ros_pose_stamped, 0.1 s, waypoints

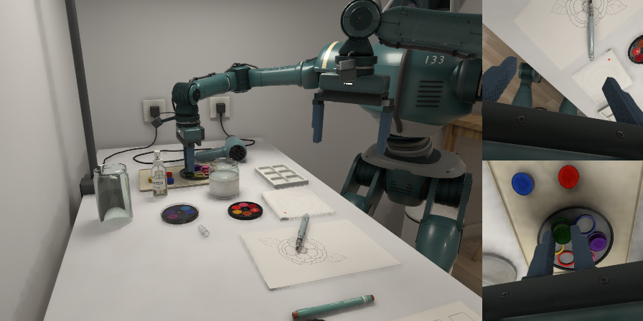R 428 -480 39, 0 -1 -100, -50 -87 1, 21. L 483 4 207, 0 0 -100, 0 -100 0, 110. Base. Camera 1094 232 379, -75 -58 -32, -62 79 0
right_pose: {position: {x: 0.4281, y: -0.4802, z: 0.0388}, orientation: {x: 0.966, y: -0.259, z: 0.000, w: 0.003}}
right_gripper: {position: 0.0212}
left_pose: {position: {x: 0.4828, y: 0.0040, z: 0.2073}, orientation: {x: 1.000, y: 0.000, z: 0.000, w: 0.000}}
left_gripper: {position: 0.1100}
base: {forward: 0.0000, left: 0.0000, turn_left: 0.000}

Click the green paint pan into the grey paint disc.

right_pose: {position: {x: 0.4280, y: -0.4797, z: 0.0360}, orientation: {x: 0.966, y: -0.257, z: -0.002, w: 0.004}}
right_gripper: {position: 0.0121}
left_pose: {position: {x: 0.4828, y: 0.0040, z: 0.2074}, orientation: {x: 1.000, y: 0.000, z: 0.000, w: 0.000}}
base: {forward: -0.0004, left: 0.0003, turn_left: 0.000}
